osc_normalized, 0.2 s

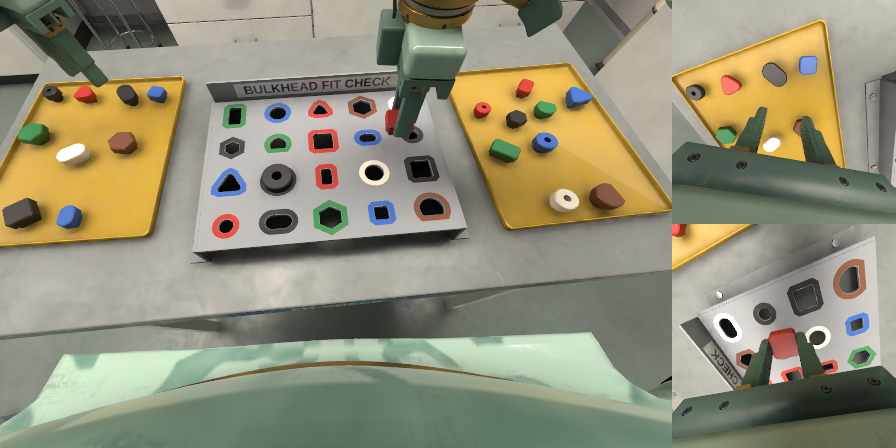R 456 -98 102, 0 0 -100, -100 8 0, 31. L 569 357 96, -1 -1 -100, -48 -88 1, 44. Base. Head -2 66. Camera 190 -2 358, 41 -2 -91, -4 -100 0

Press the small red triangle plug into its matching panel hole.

[0.011, 0.275, -0.001, 0.001, -0.011, 0.086, 0.99, 0.119, 0.209, -0.013, 0.006, -0.002, 0.084, 0.21, 0.000, 0.000, 0.000, 0.000, 0.000]
